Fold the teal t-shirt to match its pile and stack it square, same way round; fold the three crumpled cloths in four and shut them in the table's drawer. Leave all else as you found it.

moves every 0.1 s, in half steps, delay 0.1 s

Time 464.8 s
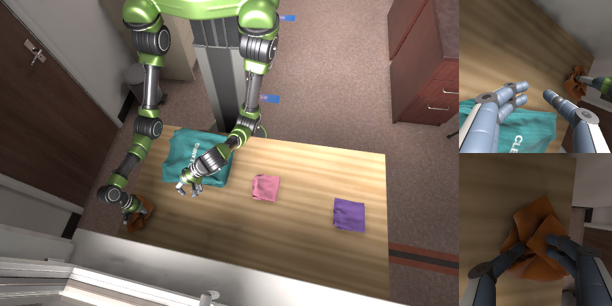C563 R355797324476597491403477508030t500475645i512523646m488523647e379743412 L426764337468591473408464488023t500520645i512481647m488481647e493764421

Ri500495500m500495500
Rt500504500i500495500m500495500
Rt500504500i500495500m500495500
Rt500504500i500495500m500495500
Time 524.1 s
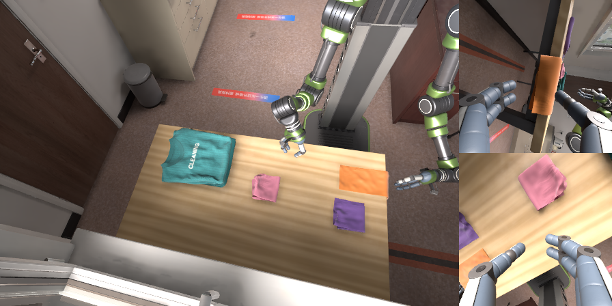C563 R540766381496598480426510566031t500475645i512524646m488524646e571765459 L667814355407534487466406495062t500540646i512461646m488461647e706766434

L485498498
L487498498
L487498498
L487498498
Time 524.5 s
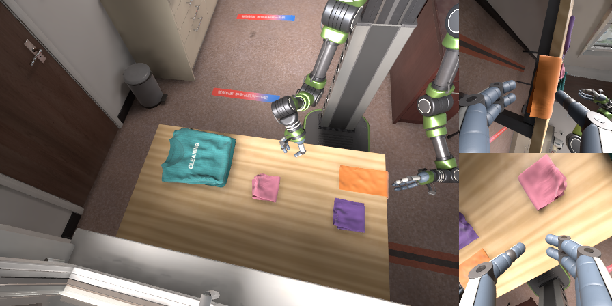C563 R540766381496598480426510566031t500475645i512524646m488524646e571765459 L665814355407534487466406495062t500540646i512461646m488461647e705766434

L485498500
L485498500
L485498500
L485498500
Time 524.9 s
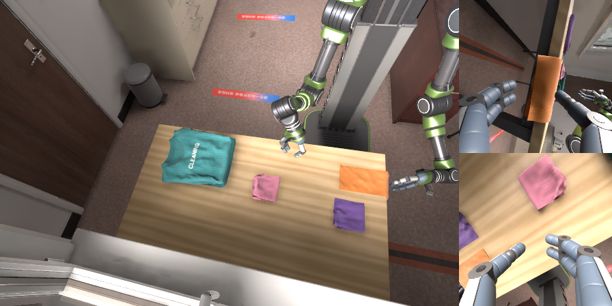C563 R540766381496598480426510566031t500475645i512524646m488524646e571765459 L662814355407534488466406495062t500540646i512461646m488461647e705766434

L485498500
L486498502
L486498502
L486500502
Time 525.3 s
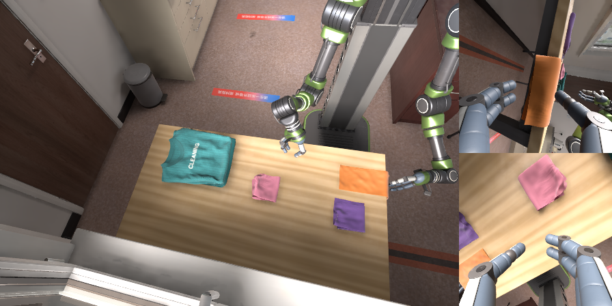C563 R540766381496598480426510566031t500475645i512524646m488524646e571765459 L660814355407534488466406495062t500540646i512461646m488461647e704766435

L484500503
L484500503
L484498503
L486498502
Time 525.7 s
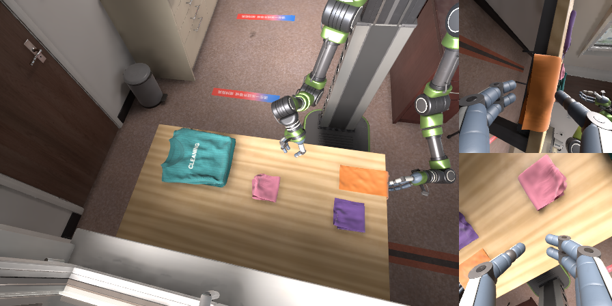C563 R540766381496598480426510566031t500475645i512524646m488524646e571765459 L657814355407534487466406495062t500540646i512461647m488461647e703767435

L486498502
L486500502
L486500502
L486498502
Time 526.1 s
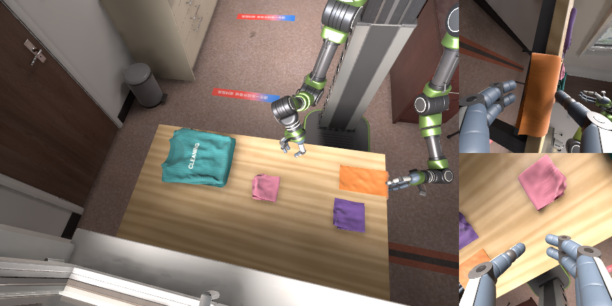C563 R540766381496598480426510566031t500475645i512524646m488524646e571765459 L655814355407534487466406495062t500540646i512461646m488461647e702767436

L486498502
L486498502
L486498502
L485498500
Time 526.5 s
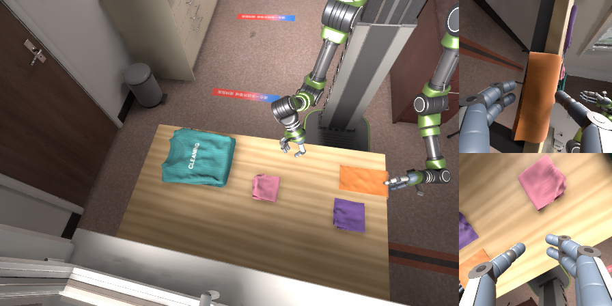C563 R540766381496598480426510566031t500475645i512524646m488524646e571765459 L652814355407534487466406495062t500540646i512461647m488461647e702767436

L484498501
L486496502
L488494502
L494490502
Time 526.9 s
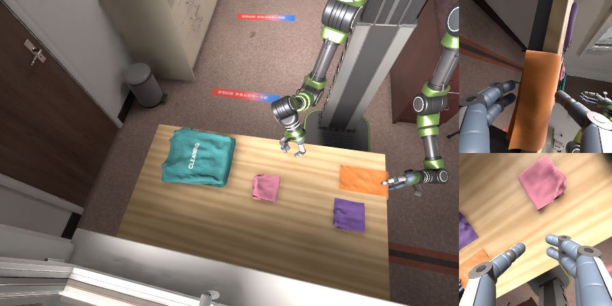C563 R540766381496598480426510566031t500475645i512524646m488524646e571765459 L650814355407534487466406495062t500540646i512461646m488461647e701767436

L498488501
L501486502
L501484502
L502484501
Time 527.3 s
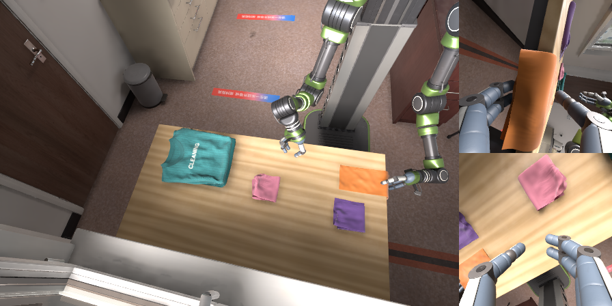C563 R540766381496598480426510566031t500475645i512524646m488524646e571765459 L649812355407534487466406495062t500540646i512461647m488461647e701767438

L504484501
L508486500
L508486500
L510486499
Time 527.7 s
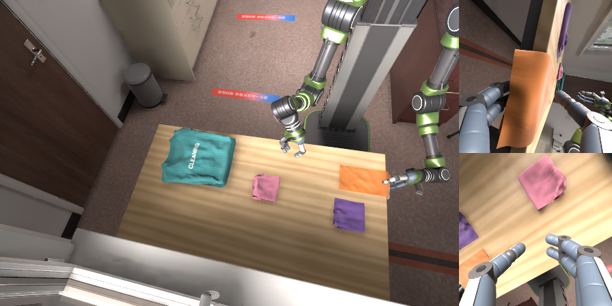C563 R540766381496598480426510566031t500475645i512524646m488524646e571765459 L650810355407535487466406495062t500540646i512461647m488461647e701768439

L511488501
L511488501
L510488499
L510486499
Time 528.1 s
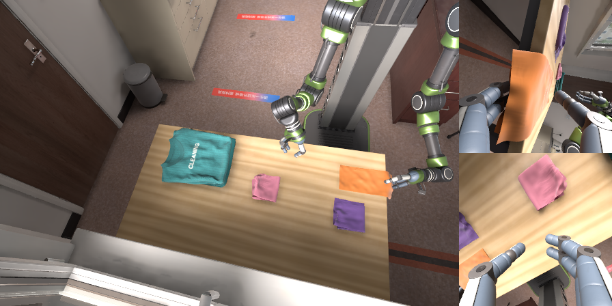C563 R540766381496598480426510566031t500475645i512524646m488524646e571765459 L652808354407534487466406495062t500540646i512461647m488461647e701768440

L510486499
L508486500
L508486500
L506486500
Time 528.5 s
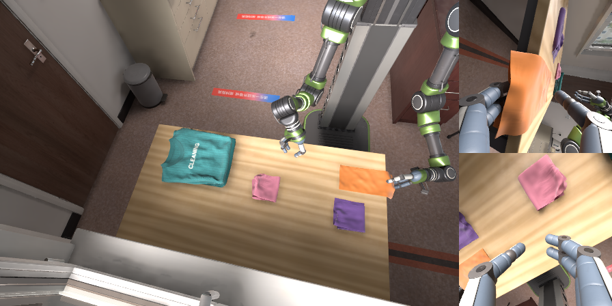C563 R540766381496598480426510566031t500475645i512524646m488524646e571765459 L653806354407534487466406495062t500540646i512461647m488461647e701768440

L506486500
L504484501
L504484501
L504484501
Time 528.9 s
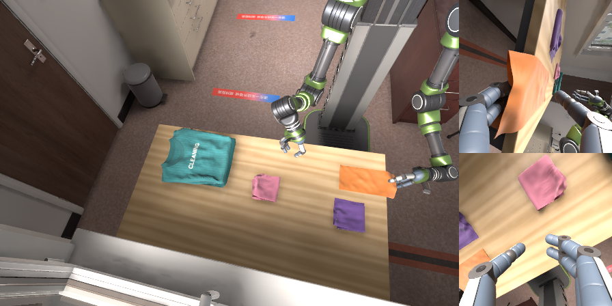C563 R540766381496598480426510566031t500475645i512524646m488524646e571765459 L654804354407535487466406495062t500540646i512461647m488461647e701768441

L504486501
L502488501
hold
L501496502
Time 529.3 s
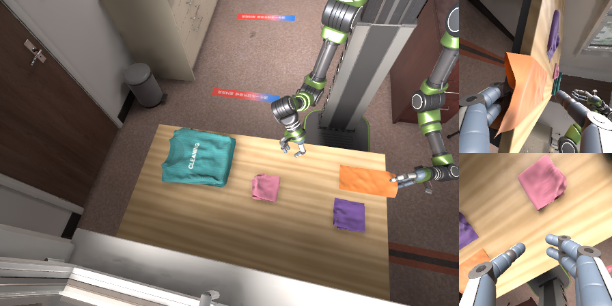C563 R540766381496598480426510566031t500475645i512524646m488524646e571765459 L654802354407535487466406495062t500540646i512461647m488461647e701768441

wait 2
L502500501t500495500i500505500m500505500
L502504501499500502500
L505506503t500495500i500505500m500505500
L505506503t500495500i500505500m500505500
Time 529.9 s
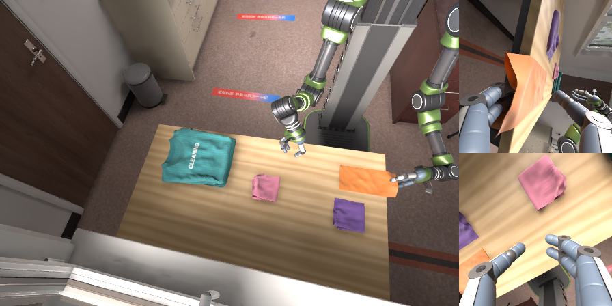C563 R540766381496598480426510566031t500475645i512524646m488524646e571765459 L655802354407534487466406495055t500537646i512464647m488464647e701768441

L505506503t500495500i500505500m500505500
L504506501t500495500i500505500m500505500
L504506501t500494500i500505500m500505500
L504506501t500494500i500505500m500505500
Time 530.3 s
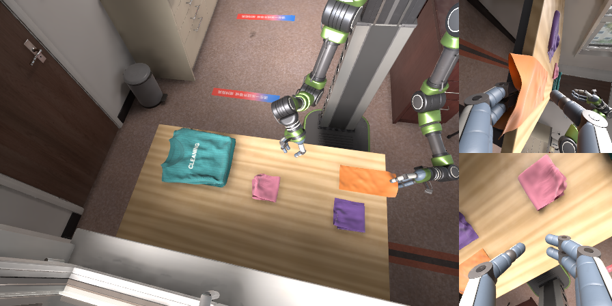C563 R540766381496598480426510566031t500475645i512524646m488524646e571765459 L655803354407533487467406496045t500531646i512469647m488469647e702768441

L505506503t500494500i500505500m500505500
L505506503t500494500i500505500m500505500
L505506503t500494500i500505500m500505500
L504506501t500494500i500505500m500505500
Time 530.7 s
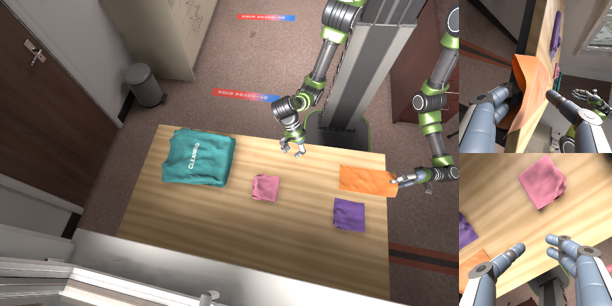C563 R540766381496598480426510566031t500475645i512524646m488524646e571765459 L656804354407533487467406495032t500524646i512475647m488475647e702768440

L502506501t500494500i500505500m500505500
L502506501t500494500i500505500m500505500
L505506503t500494500i500505500m500505500
L505506503t500494500i500505500m500505500
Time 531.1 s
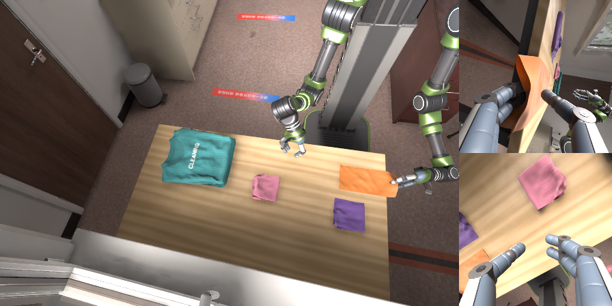C563 R540766381496598480426510566031t500475645i512524646m488524646e571765459 L656806354407533487467406496019t500517646i512481647m488481647e702768439

L505506503t500494500i500505500m500505500
L505506503t500494500i500505500m500506500
L504506501t500494500i500505500m500506500
L504506501t500494500i500505500m500506500
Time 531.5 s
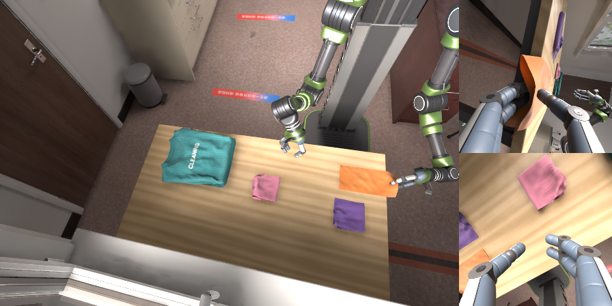C563 R540766381496598480426510566031t500475645i512524646m488524646e571765459 L657807354407533487467406495006t500509646i512487647m488487647e702768439

L502504501t500494500i500505500m500506500
Li500506500m500506500
Lt500496499i500507499m500507499
Lt500497499i500508499m500508499
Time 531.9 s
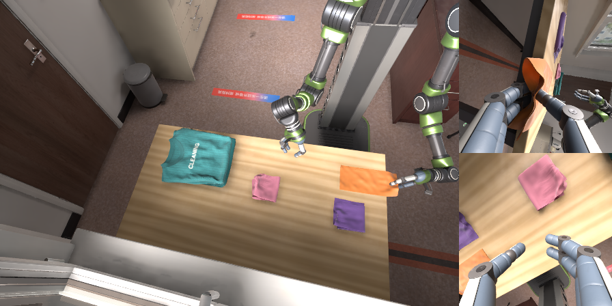C563 R540766381496598480426510566031t500475645i512524646m488524646e571765459 L658808354407533487467406496000t500506647i512490648m488491648e703767438

Lt500497498i500509498m500508498
Lt500495498i500504498m500505498
Lt500488495i500508496m500508496
Lt500482492i500512494m500512494
Lt500479489i500515493m500516492
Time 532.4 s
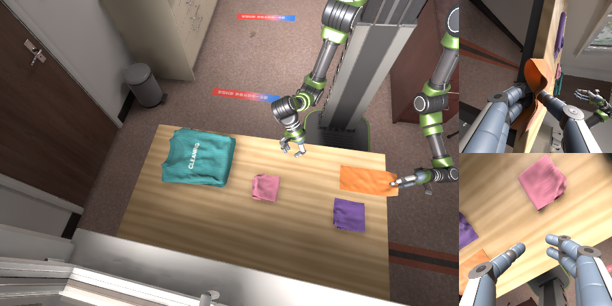C563 R540766381496598480426510566031t500475645i512524646m488524646e571765459 L658808354407533487467406496000t500506647i512493648m488494648e703767438

hold
hold
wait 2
L499492502498502494500
L495482504497504490500
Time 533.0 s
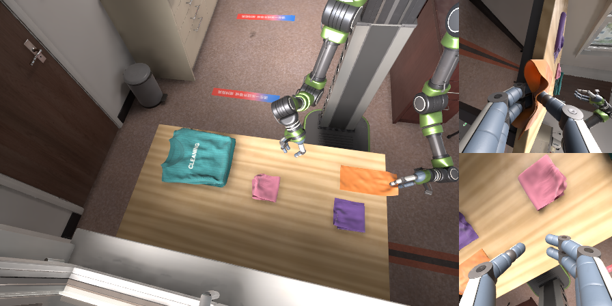C563 R540766381496598480426510566031t500475645i512524646m488524646e571765459 L658808354407533487467406496000t500505647i512493648m488494648e703767438

L491470505493506483500
L487460504491508478500
L485456505490508474500
L483458505489510472500
